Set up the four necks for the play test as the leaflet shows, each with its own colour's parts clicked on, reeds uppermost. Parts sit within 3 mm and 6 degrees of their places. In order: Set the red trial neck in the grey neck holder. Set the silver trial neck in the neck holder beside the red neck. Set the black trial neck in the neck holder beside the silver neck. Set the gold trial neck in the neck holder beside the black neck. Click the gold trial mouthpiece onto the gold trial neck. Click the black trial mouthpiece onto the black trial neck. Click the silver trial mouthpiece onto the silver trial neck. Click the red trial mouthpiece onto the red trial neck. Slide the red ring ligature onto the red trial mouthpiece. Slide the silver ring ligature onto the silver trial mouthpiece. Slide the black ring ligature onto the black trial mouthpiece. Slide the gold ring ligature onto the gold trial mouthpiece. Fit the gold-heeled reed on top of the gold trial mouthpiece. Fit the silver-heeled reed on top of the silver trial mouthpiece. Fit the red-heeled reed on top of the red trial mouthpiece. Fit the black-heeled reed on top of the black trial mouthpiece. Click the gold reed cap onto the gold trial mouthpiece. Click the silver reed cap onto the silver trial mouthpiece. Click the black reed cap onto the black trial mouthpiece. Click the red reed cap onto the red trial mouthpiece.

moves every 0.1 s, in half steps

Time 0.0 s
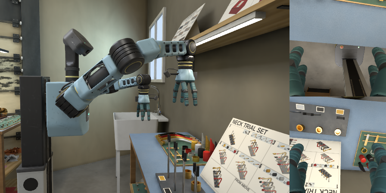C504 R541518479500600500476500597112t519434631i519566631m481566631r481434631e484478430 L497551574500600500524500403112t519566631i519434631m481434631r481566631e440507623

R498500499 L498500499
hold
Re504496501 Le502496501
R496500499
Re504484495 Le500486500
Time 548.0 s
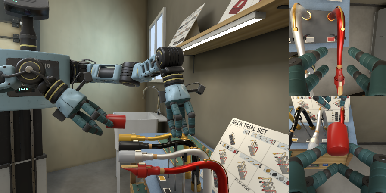C504 R472528391578562511514500401029t518478629i519523630m481505624r481495624e357509367 L526533401516596477510476404034t518525631i519475631m481475631r481525631e484491483

B498496491
hold
hold
hold
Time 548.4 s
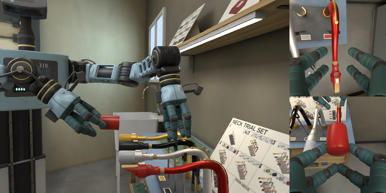C504 R470528389578562510513500401029t518478629i519523630m481505624r481495624e354509367 L524533399516596477509475403034t518525631i519475631m481475631r481525631e483491481

hold
hold
hold
hold
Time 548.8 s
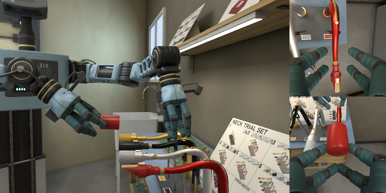C504 R470528389578562510513500401029t518478629i519523630m481505624r481495624e354509367 L524533399516596477509475403034t518525631i519475631m481475631r481525631e483491481

Ri499452464
hold
hold
hold
R496522501 L494524498t500497499i500504499m500504499r500495499
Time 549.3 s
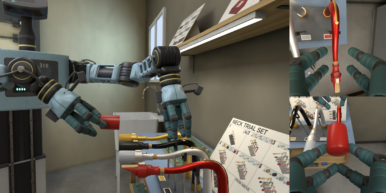C504 R470528390578562510513500401029t518478629i519523630m481505624r481495624e354509367 L524533399516596477509475403034t518525631i519475631m481475631r481525631e483491481

R496550501500502500500 L491550495t500486496i500522493m500522493r500478492
R494580498 L489578490t500494499i500510498m500510498r500489498
R494596498501504498500 L489586488500502500500t500482493i500527488m500527488r500473487
R492604499 L493582489t500506503i500490504m500490504r500510504
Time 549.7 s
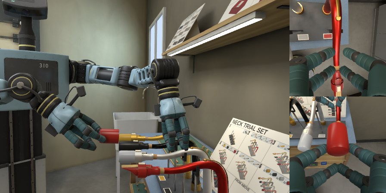C504 R470539389578562509512500401029t518478629i519523630m481505624r481495624e352514368 L522544397515596477509476403008t518515628i519490627m481490627r481509627e482496480

R492604499501504498500e487538515 L497568491
R492594499 L500550494
R492580499500504500500 L501538496
R494552500 L501522498
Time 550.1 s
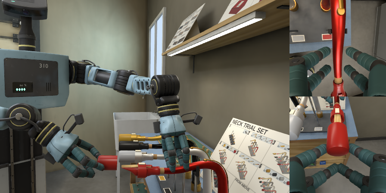C504 R469556388579561508510500400029t518478629i519523630m481505624r481495624e350521371 L523555395515596477508476403026t518521631i519479631m481479631r481520631e479500477

hold
hold
hold
hold
Lt500494500i500506500m500506500r500495500
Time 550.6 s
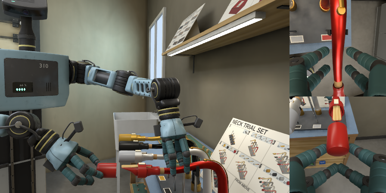C504 R468559388579561507509501400029t518478629i519523630m481505624r481495624e349522372 L523556395515596477508476403027t518522631i519478631m481478631r481521631e479500476

R499498502
L497498503502500501500t500494500r500495500
Lt500494500i500506500m500506500r500495500
Lt500499500i500503500m500506500r500495500
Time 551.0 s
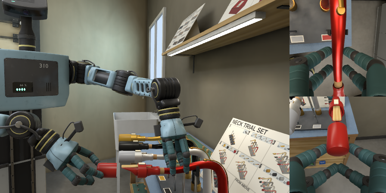C504 R468559388579561507509501400029t518478629i519523630m481505624r481495624e349522372 L523556395515596478508476403016t518516632i519483632m481484631r481516631e478500475

Li500501500m500503500r500495500
Lt500492497i500511496m500510496r500491497
R501498503 Lt500479490i500529485m500527485r500473486
R516498503 Lt500469482i500542470m500541470r500460471
R532498504499498502500 Lt500468479i500545465m500544465r500457466
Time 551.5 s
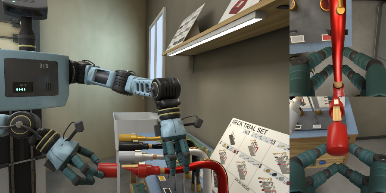C504 R469559388579561507509501400029t518478629i519523630m481505624r481495624e350522372 L523556395515596478508477403012t518514631i519485631m481487631r481513631e478500475

R544502506t500530486i499452463 Lt500469480
R548504509 Lt501469481r500459467
R548506509 L494496504
R543504510 L492496504
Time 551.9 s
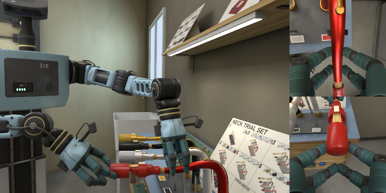C504 R476560389578562508510501400029t518477629i519522630m481505624r481495624e358522374 L523556395515596478508476403011t518513630i519485631m481487631r481513630e478500475

R532500506
R520500504 L491496503
R510498503
R507498504t501531485i499453464 L489498503
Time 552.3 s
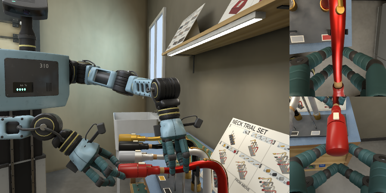C504 R482561390578562508510501400029t518477629i519522630m481505624r481495624e363522375 L523556395515596478508476403011t519513630i519485631m481487631r481513630e479500476

R511498506
R513500504i499453465 L487498502
hold
hold
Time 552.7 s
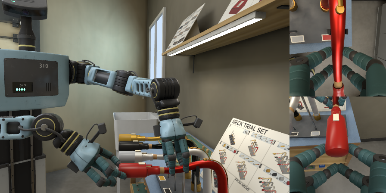C504 R483561390578562508510500400028t519477629i519521629m481505624r481495624e364523376 L523556395516596478508477403011t519513630i519485631m481487631r481513630e479500476

hold
Ri499454466
hold
Rt500525490i499462477m500479486r500521486 Lt499476487i500537476m500535476r500466478
R501496504t500509498i500486495m500492496r500508496 L492496504t500492497i500514495m500514495r500487495
R494496504t500499500i500501500m500501500r500499500 L499496504t500501500i500499500m500499500r500501500
R492498504t500497500i500503500m500503500r500497500 Lt500503500i500497500m500497500r500503500
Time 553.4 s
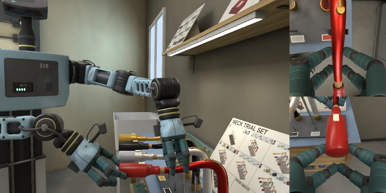C504 R483561390578562508510500400030t519476630i519522629m481506624r481495625e363523376 L523556395515596478508477403013t519514631i519485631m481486631r481514631e479500476

R489498503t500495500i500504500m500504500r500496500 L497494503t500504500i500495500m500495500r500504500
R471496499t500492501i500507501m500516504r500484504 L493476508t500508500i500492499m500491499r500508500
R449492494t500493501i500508501m500518505r500482505e457492482 L492454512t500508500
R427476493t500498501i500504501m500518505r500482505e437486473 L489422513t500504500i500496499m500495499
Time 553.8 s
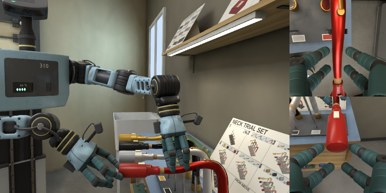C504 R479560390578562508510500400044t519468630i519529630m481517628r481483628e360523374 L523553396515596478508476403028t519522631i519478631m481478631r481521631e480499477

R414458493m500512503r500488503e424478469 L489400513i500499500m500499500
R398442497m500507502r500493502e409472469 L493382510
R389434500m500504501r500496501e400464472 L494374506
R390438502 L496382505500500500500
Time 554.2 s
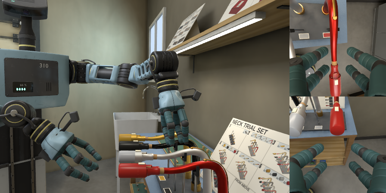C504 R463552388578562507509500400045t519469631i519530631m481529631r481471631e344518369 L522534397515596478508476403030t519523631i519476631m481477631r481523631e482491479

R403448502 L495402503
R434468502r500499500 L497438503
R468484502 L499470504
hold
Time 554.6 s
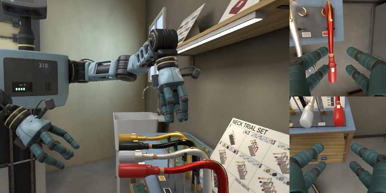C504 R450545388578562508509500400045t519469631i519530631m481530631r481470631e332513368 L521521397515596478508476403030t519523631i519476631m481477631r481523631e481485478

hold
hold
hold
hold
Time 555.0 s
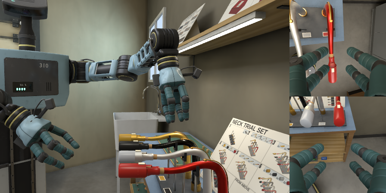C504 R450545388578562508510500400045t519469631i519530631m481530631r481470631e332513367 L522521397515596478508476403030t519523631i519476631m481477631r481523631e481485478

R497498503
hold
hold
hold
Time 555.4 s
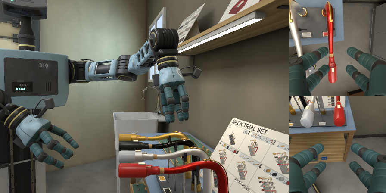C504 R450545388578562508510500400045t519469631i519530631m481530631r481470631e332513367 L521521397515596478508476403030t519523631i519476631m481477631r481523631e481485478

hold
hold
hold
hold
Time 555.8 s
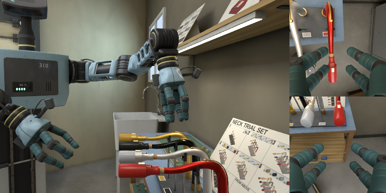C504 R450545389578562508510500400045t519469631i519530631m481530631r481470631e332513367 L521521397515596478508476403030t519523631i519476631m481477631r481523631e481485478

done
